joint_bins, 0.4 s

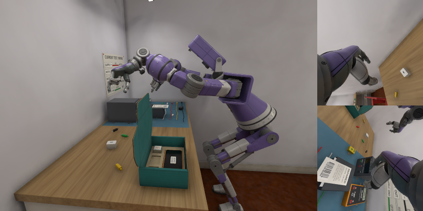R joints 141 25 -79 105 69 -71 6, 578 36 195, 49 -20 -85, 37 93 0, 28, tips 15 17 124, 15 76 125, 6 43 74, -10 40 66. L joints 135 42 -64 66 31 -90 5, 700 439 263, 1 63 -78, -98 -14 -12, 37, tips 15 -11 124, 15 -82 125, 6 -44 74, -10 -40 66. Torso joints 221. Base. Camera 431 1153 375, 10 -96 -25, -99 -10 -2

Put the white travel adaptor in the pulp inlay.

128 128 128 128 128 128 128 73 128 128 128 128 128 128 128 128 128 128 128 128 104 125 117 103 131 151 128 98 128 128 128 128 128 128 128 128 128 128 128 128 128 128 128 128
